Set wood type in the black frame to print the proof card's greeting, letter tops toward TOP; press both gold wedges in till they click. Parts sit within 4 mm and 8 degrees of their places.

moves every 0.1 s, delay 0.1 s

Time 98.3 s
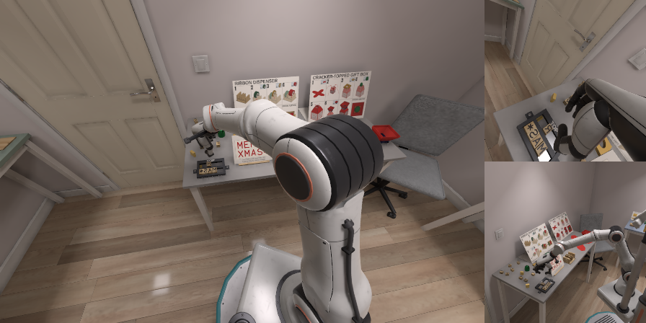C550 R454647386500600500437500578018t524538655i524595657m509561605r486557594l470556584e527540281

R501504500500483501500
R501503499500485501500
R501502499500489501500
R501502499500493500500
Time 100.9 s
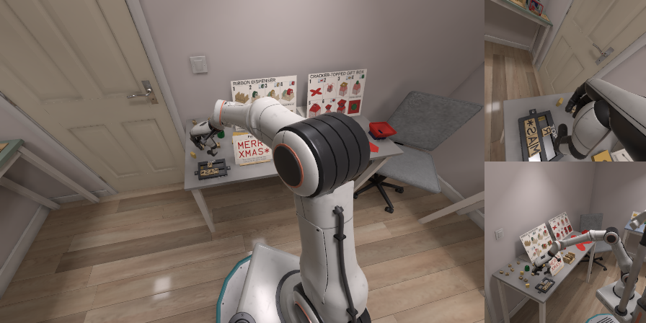C550 R454649386500600501417500556018t524538655i524595657m509561605r486557594l470556584e527543287

B481536473
B480540470
B478545466
B476548464
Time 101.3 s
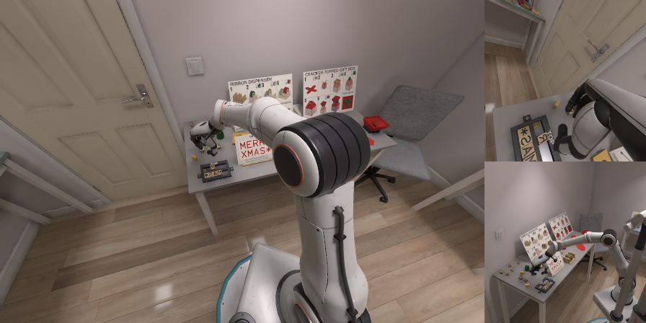C550 R454649386500600501417500556018t524538655i524595657m509561605r486557594l470556584e527543287

B474552461
B473554459
B472556457
B471560455
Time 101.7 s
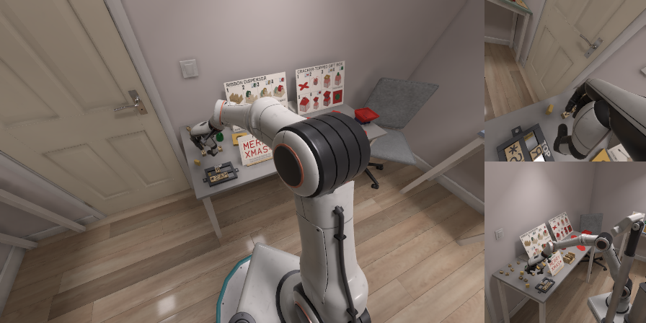C550 R454649386500600501417500556018t524538655i524595657m509561605r486557594l470556584e527543287

B470562454
B469564452
B469565451
B468566451
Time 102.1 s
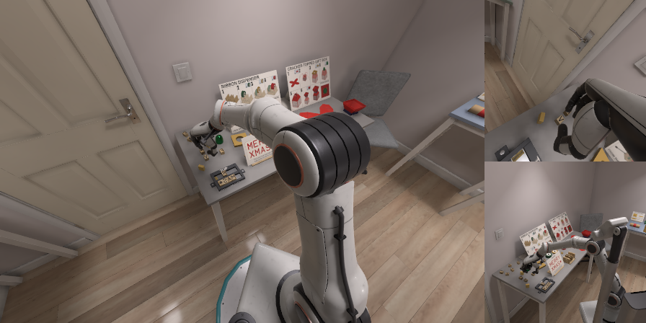C550 R454649386500600501417500556018t524538655i524595657m509561605r486557594l470556584e527543287

B468566451
B468567450
B467568448
B468566450
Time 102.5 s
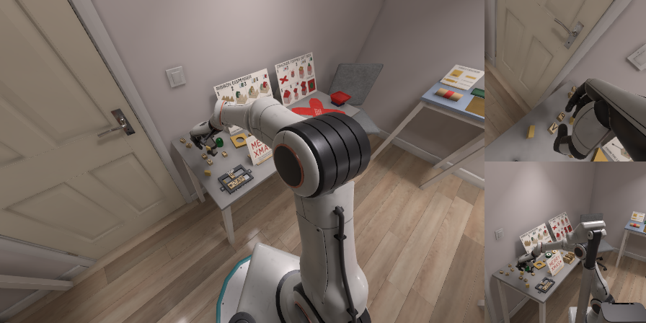C550 R454649386500600501417499556018t524538655i524595657m509561605r486557594l470556584e527543287

B468566451
B469565452
B470563452
B470562453
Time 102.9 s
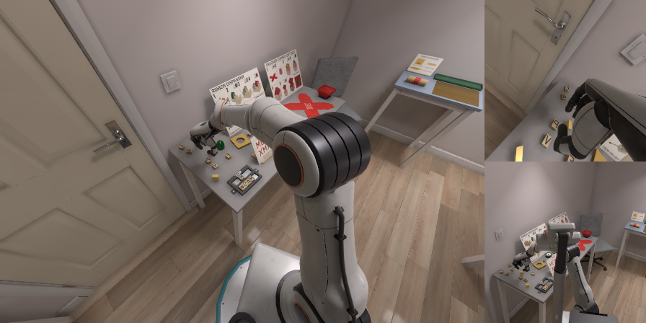C550 R454649386500600501417500556018t524538655i524595657m509561605r486557594l470556584e527543287

B471559456
B472556458
B474553459
B475552461
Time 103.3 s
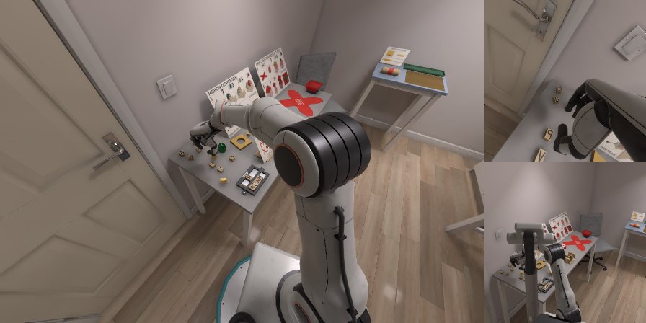C550 R454649386500600501417500556018t524538655i524595657m509561605r486557594l470556584e528543287

B476548464
B478544467
B480540470
B482536473
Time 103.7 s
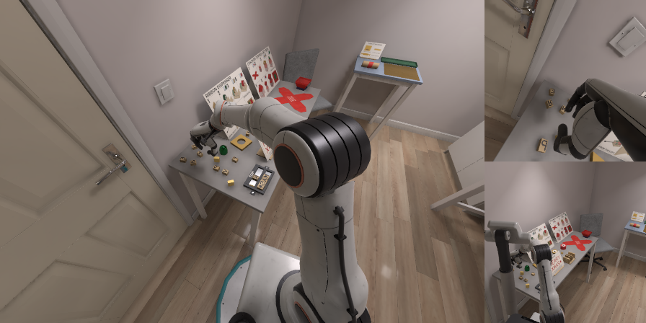C550 R454649386500600501417500556018t524538655i524595657m509561605r486557594l470556584e528543287

B483532475
B486527479
B489522483
B491518486
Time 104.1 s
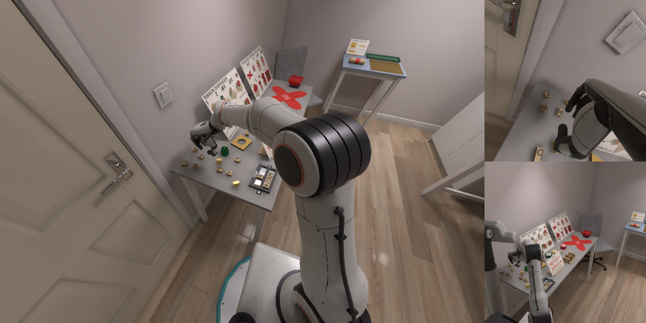C550 R454649386500600501417500556018t524538655i524595657m509561605r486557594l470556584e528543287

B493513490
B495508494
hold
hold
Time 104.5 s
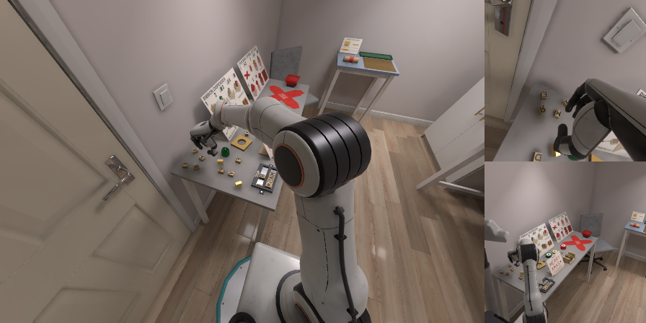C550 R454649386500600501417500556018t524538655i524595657m509561605r486557594l470556584e528543286

hold
hold
hold
R500492499
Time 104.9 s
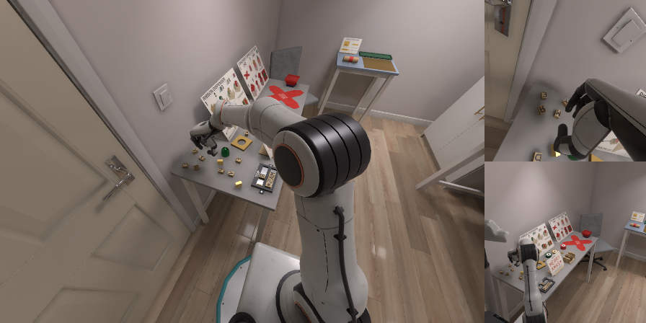C550 R454649386500600501417500556018t524538655i524595657m509561605r486557594l470556584e527543287

R500486500
R497489505
R493500509
R489515512
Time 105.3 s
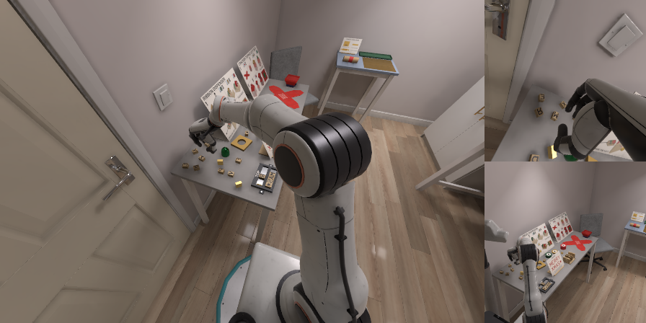C550 R453646388500600501417500556018t524538655i524595657m509561605r486557594l470556584e527543287

R487525514
R485534515500499500500
R483538515
R485538513
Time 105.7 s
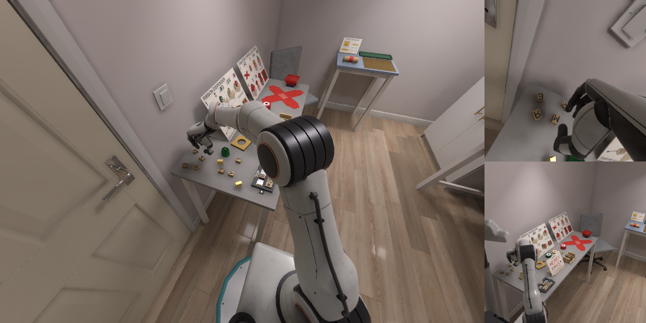C550 R447658394501600499417501555018t524538655i524595657m509561605r486557594l470556584e522550295

R488533510
R492527507
R495522503
R498517501
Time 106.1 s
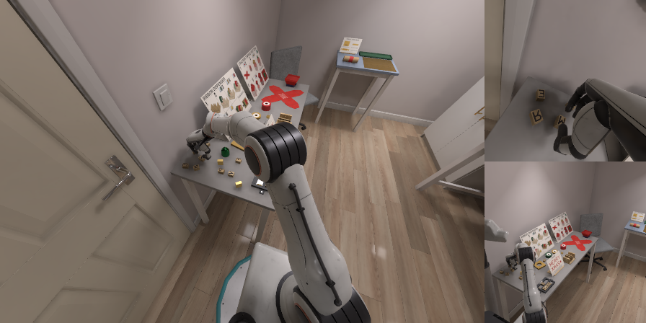C550 R442671398501600499417501555018t524538655i524595657m509561605r486557594l470556584e517560303

R500512499
R501505499
R501501499
hold
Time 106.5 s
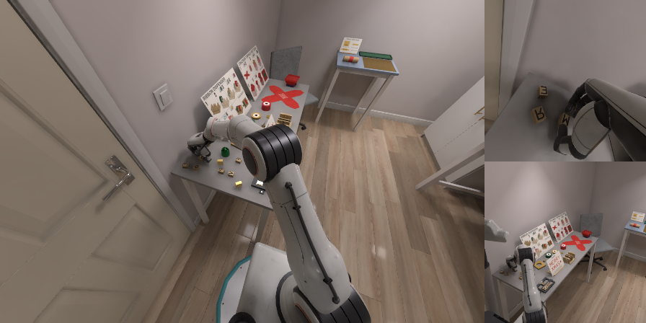C550 R442677399501600500417500555018t524538655i524595657m509561605r486557594l470556584e516562305

hold
Rt500506500i501494500
Rt500511500i501489500
Rt500502499i500498499r500500499
Rt500497499i500499499
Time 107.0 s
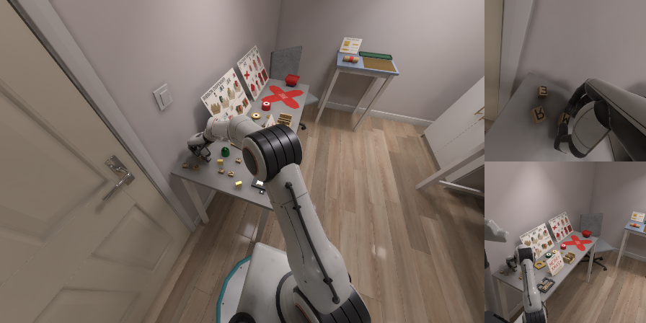C550 R442677399500600500417500555011t524543655i525590657m509561605r486557594l470556584e516562305

Rt501499498i501497497m500500499r500500498l500500499
Rt501501499i501495498m500500496r500500496l500500497
R501493499t501504499i501495498m500499495r500500496l501500496
R503484499500502501500t500503500i500497500m500500495r500500496
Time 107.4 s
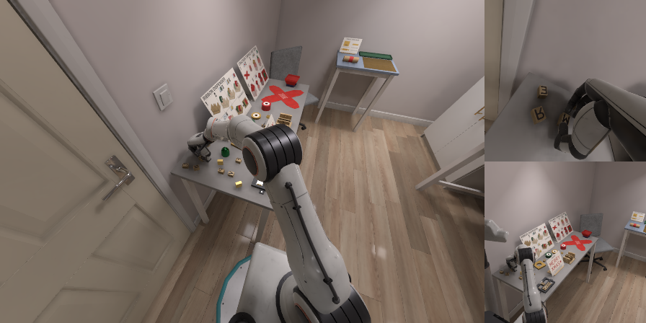C550 R442677399500600500417500555011t525542654i525588655m509561604r486557592l470556583e516562305

R509472499500507501500t500504499i500497499m500500496r499501496l501501497
R518463498500513501500t500505499i501496499m500500496r499501496l500501497
R526458498501519501500t500506498i501494498m500500496r500501496l500501497
R533457497501522501500m500501496r500501496l500501497
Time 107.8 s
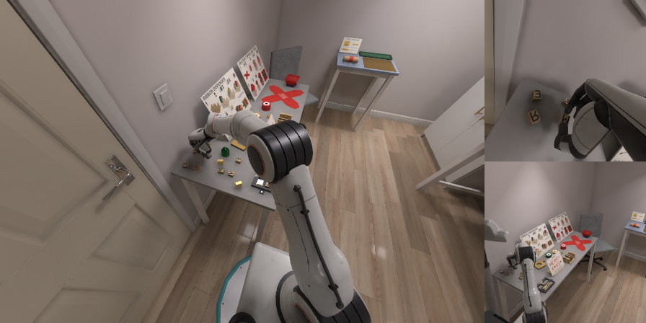C550 R445667399499600500423499564011t525542654i525587656m509561598r486558587l470557579e519556300

R538461495500523500500t501507498i501493498m500501497l500501497
R543465494500524500500t501508497i501492497m500501497r499501497l500501497
R547470493500524500500m500501497r499501497l500501497
R550475491500524500500
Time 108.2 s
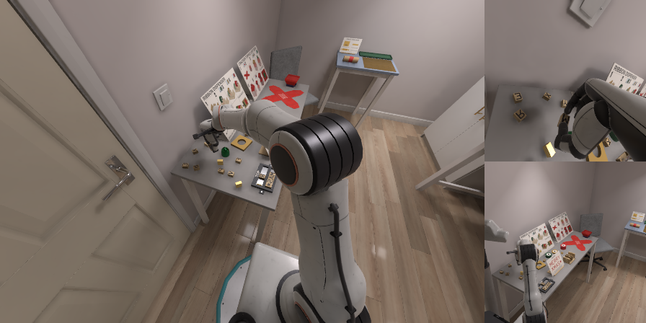C550 R461650397496600502449496586011t525542655i525587657m509562593r486559583l469558575e527543286

R553480490500524499500t500509497m500501497r500502498l500501498
R556485488501524499500
R555489488501525499500
R554494488500526499500
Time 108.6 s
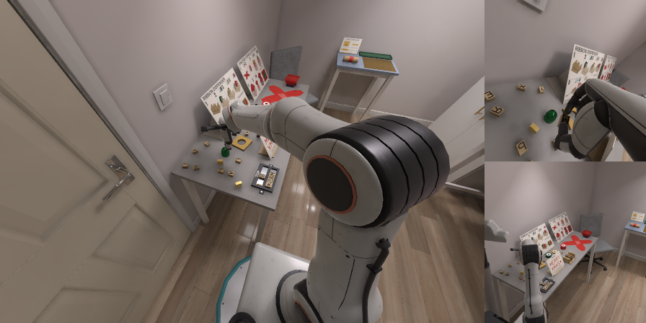C550 R483641394494600504483495598012t524542655i525587657m509564590r486560580l469559572e535535273

R550498488500527498500
R544502488501528498500
R538504489501528498500
R533506491501528498500
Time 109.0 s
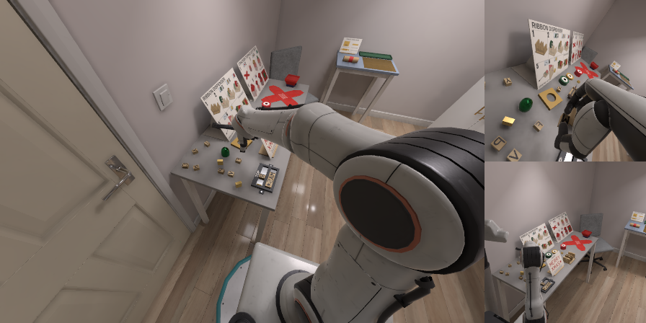C550 R503640389495600507523494597012t524542655i525587657m509564589r486561580l469559572e540532265

R528509492501527498500
R523511493501528498500
R519512493501528498500
R517513494501528498500
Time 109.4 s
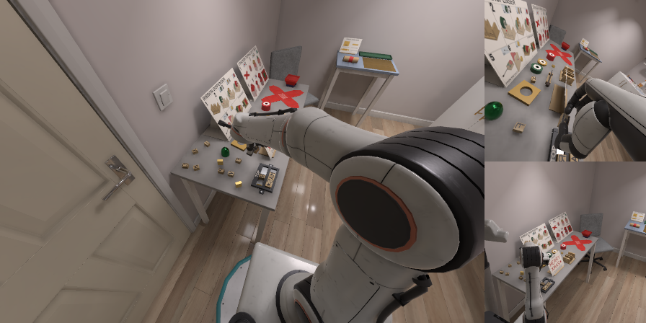C550 R515644386498599510555493583012t524542655i525587657m509564589r486561580l469559572e538533267

R515514494501527498500
R513514495501527498500
R511515495501528498500
R510516495501528498500
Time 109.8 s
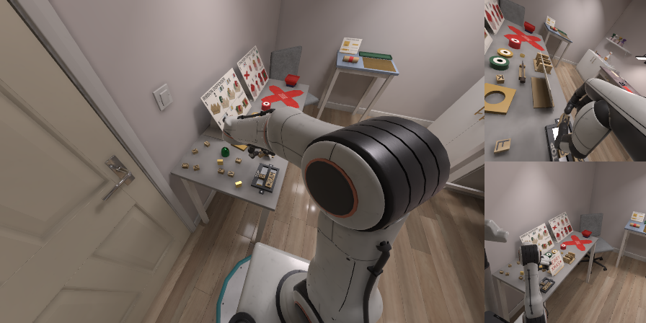C550 R523650384504599512587490549012t524542655i525587657m509564589r486561580l469559572e533536275

R509517495500527498500
R508516496500526498500
R507515497500525498500
R505515497500522499500
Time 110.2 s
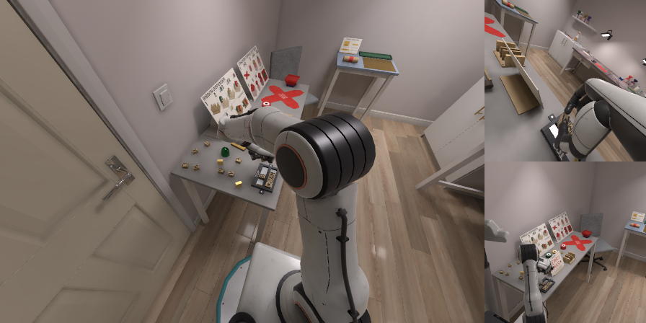C550 R527657382511599511599488511012t524542655i525587657m509564589r486561580l469559572e527544287

R505514497500520499500
R505512497500518499500
R504511497500515499500
R503510497500513499500
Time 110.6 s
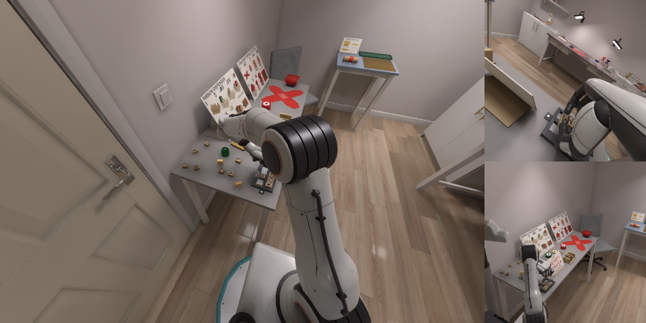C550 R529663381516599507597486480012t524542655i525587657m509564589r486561580l469559572e524552297

R503510498500511500500
R503510499500507500500
R502509499500504500500
hold
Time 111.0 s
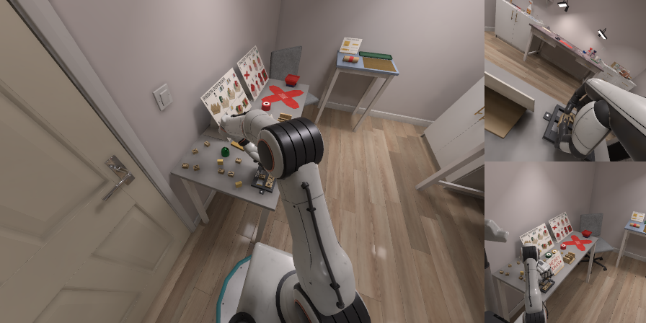C550 R531668380518598504592485464012t524542655i525587657m509564589r486561580l469559572e523557303

hold
hold
R500500498
R500502498
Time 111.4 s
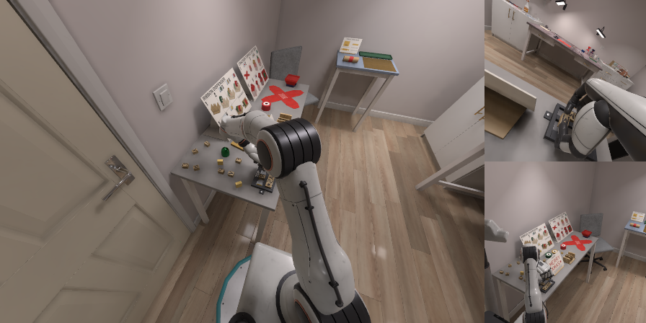C550 R531669380518598504592485463012t524542655i525587657m509564589r486561580l469559572e523558304

R500504499501500500500
R500505499
R499504499
R498503499
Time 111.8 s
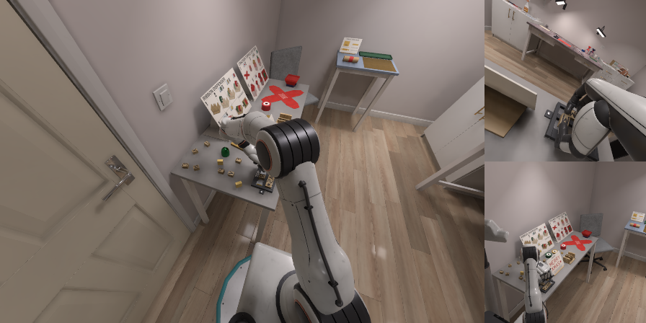C550 R530671380518598505592485463012t524542655i525587657m509564589r486561580l469559572e522558304

R497503500
R497502500501500500500
R500502499502500504500
R502503499503500508500
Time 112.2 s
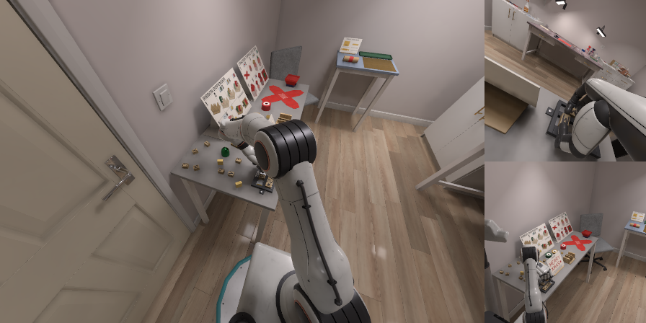C550 R529672381518598505592485462011t524543655i525588657m509564589r486561580l469559572e521559305

R504503500504500510500
R504502500504500509500
R504501501503500506500
R504501503
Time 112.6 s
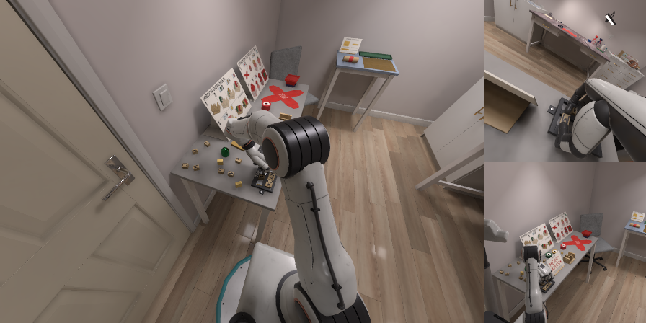C550 R530674381507599509592497462011t524543655i525588657m509564589r486561580l469559572e526555302

hold
R501501500
hold
hold
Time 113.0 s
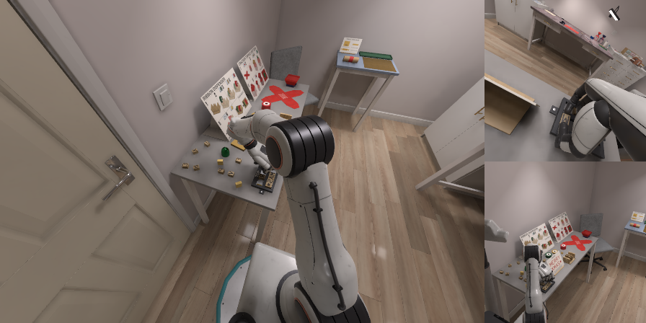C550 R530675382504599511592501462011t524543655i525588657m509564589r486561580l469559572e526554302

R501501498t501506497i501492497r500501499
Rt501502499i501497499
R500500498t500499500i500501500r500499500
Rt500499500i500502500r500499500
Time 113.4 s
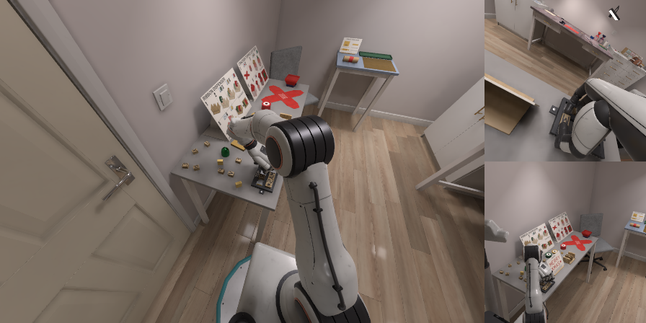C550 R531675382504599511593501462012t524542655i525587657m509564589r486561580l469559572e526554302

R501497499t499498500i499503500
R501494499t500498500i499504500m500499504r500499502l500499502
R499487499500499500500t500499500m500499508r500496505l502496504
R495483499500497500500t501501500m500499508r500498509l501499506
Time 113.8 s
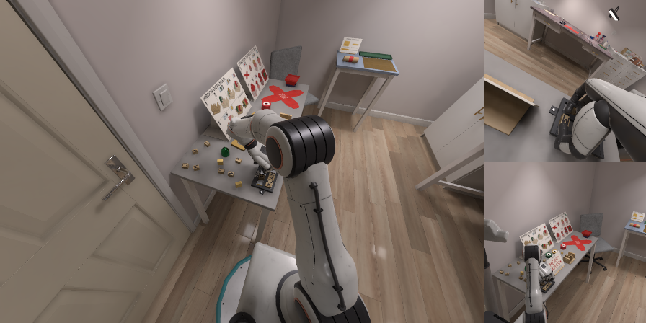C550 R531674382504599511592501462015t524541655i524590657m509563590r486560580l468559572e527554301

R486483500500492500500m500500509r500499506l501499504
R475487501500487500500m499500508r500500504l501499508
R464490502501481500500m499500507r500500503
R455493502501476500500m500500503r500500503
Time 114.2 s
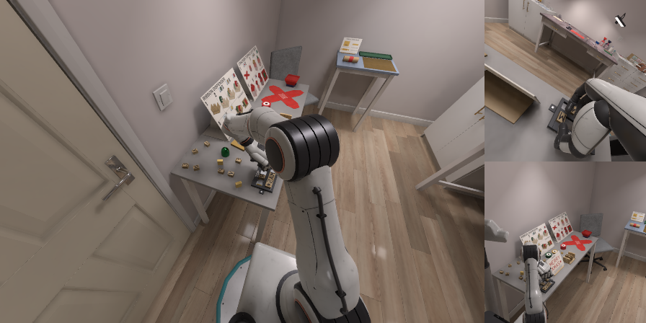C550 R524668382502599511596501473014t525542655i524592657m509562601r486557588l469556579e525551297

R451495502501474500500m500500502r500500503l500500502
R450497501501474500500r500500503
R449498501501474500500
R448498501501473501500
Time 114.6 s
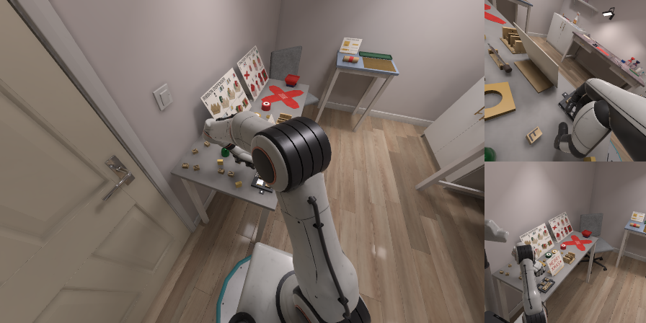C550 R503666383499599512599500510014t525542655i524593657m509562605r486557592l470555584e519549292

R448499501501473501500
R448499501501473501500
R448499501501474502500
R448499501501474502500
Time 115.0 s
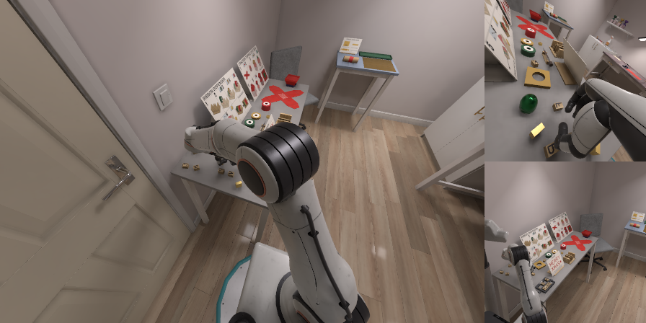C550 R483666384495599511590499544014t525542655i524593657m509562605r486557593l470555585e513549287

R449500501501474502500
R448501501501473502500
R447501502501473502500
R448501502501474502500
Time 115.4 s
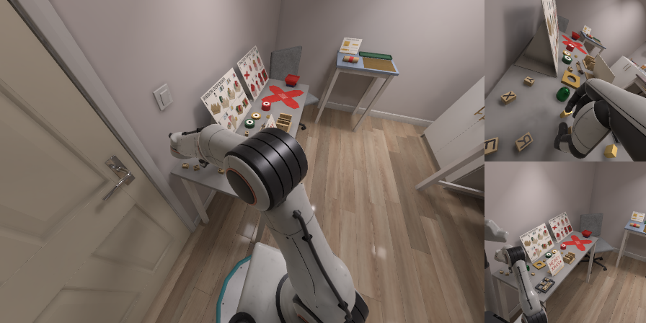C550 R457666384490599508562500579014t525542655i524593657m509562605r486557593l470555585e509550285

R450502502500474502500
R452503502500475502500
R457506503501478503500
R464508502501481503500
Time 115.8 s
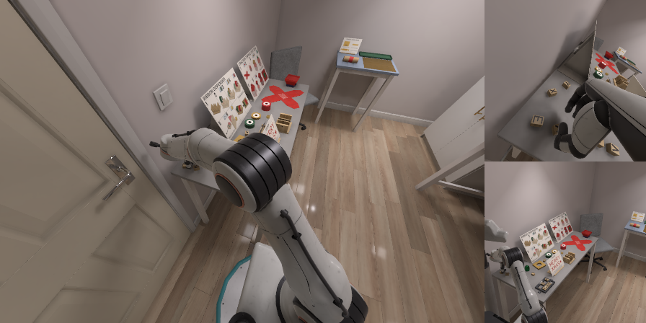C550 R435668384487599503528500596014t525542655i524593657m509562605r486557593l470555585e504554286

R474512502501486502500
R483515501500491502500
R492516501500495502500
R499512501
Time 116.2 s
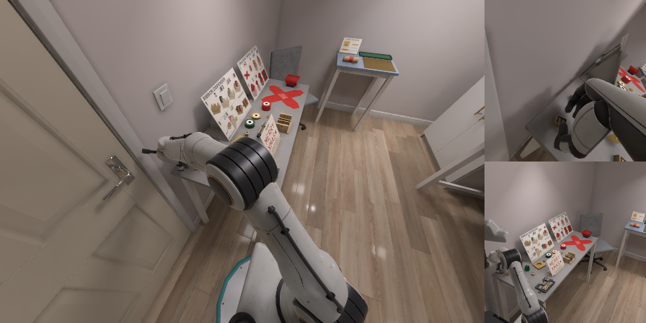C550 R422673384486599500506500600014t525542655i524593657m509562605r486557593l470555585e501559289

R502507500
hold
hold
hold
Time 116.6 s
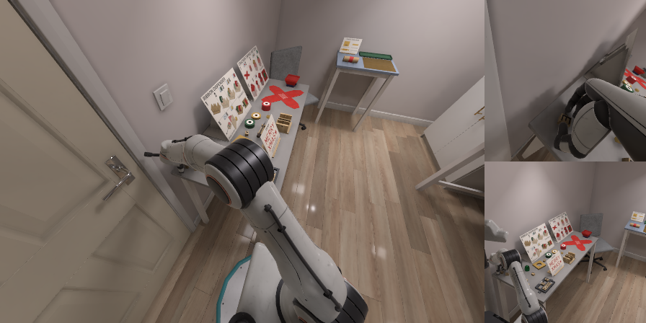C550 R421677385485599500504500600014t525542655i524593657m509562605r486557593l470555585e500560290

hold
hold
R500499500
hold
R501499500
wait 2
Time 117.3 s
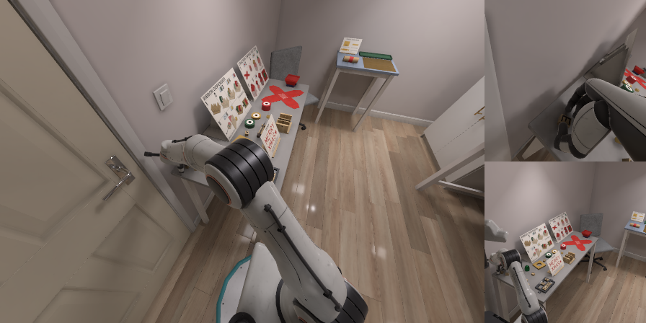C550 R421677385484599500504500600014t525542655i524593657m509562605r486557593l470555585e500560290

Rt500502500i501496500
Rt500508500i501491500
Rt500511500i502488500
Rt500500499i500498499
Rt500501498i500498497m500500498r500500498l500500498
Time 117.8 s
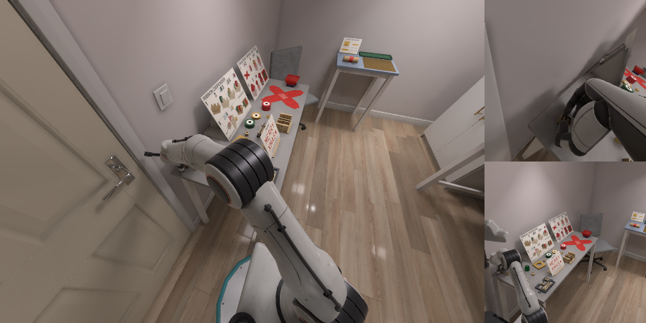C550 R421677385484599500504500600004t525548655i525585657m509562605r486557593l470555585e500560290

Rt501504497i501496496m500499495r500500496l501500496
R501497499t501507497i501493497r500500496l501501496
R502489499m500500495r500500496l501501496
R506482499m500500495r500500496l501501496
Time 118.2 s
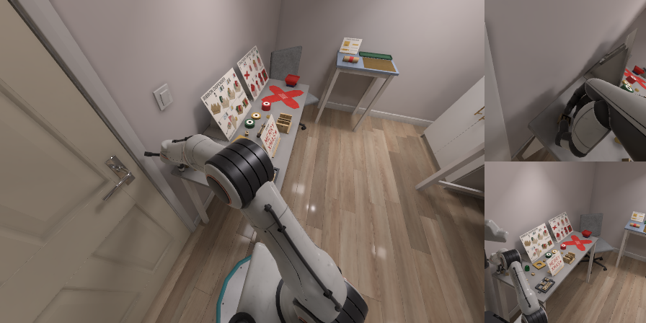C550 R421677385484599500504500600005t525547654i526585656m509561602r486557590l470556582e500560290

R517477499500501500500t500507497r500500496
R529477498500503499500i501493497m500500496r499501496l500501497
R542480497500504498500m500500496r499501496l500501497
R551485496499505498500
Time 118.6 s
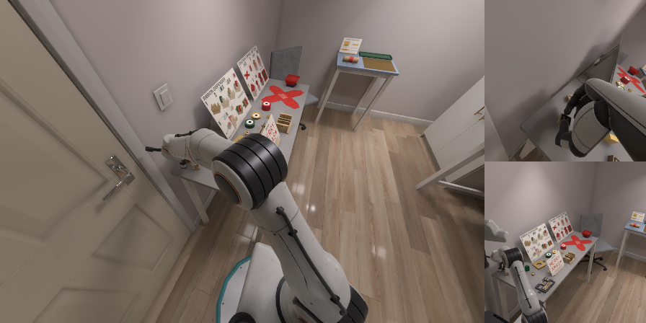C550 R428668385485599501506500600004t525547654i525585656m509561596r486557585l470557577e505554287

R554491495499506497500m500501496r500501497l500501497
R555494494499506497500
R556497493499507497500
R555498493499507496500m500502498r500502498l500501499
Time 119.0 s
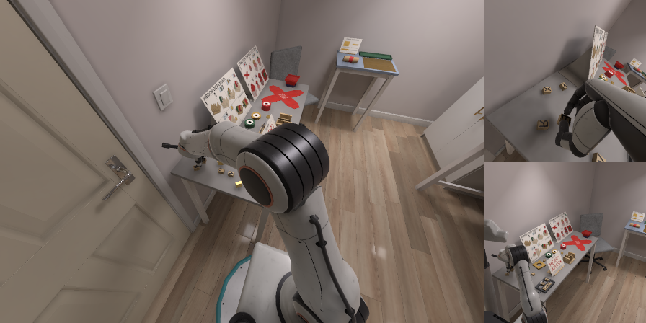C550 R451663383488599502515500599005t525547654i525585656m509562591r486558581l469558574e516545282

R555499493499507496500
R556499493499506496500
R556500493499506497500r499502499
R556500493499507497500
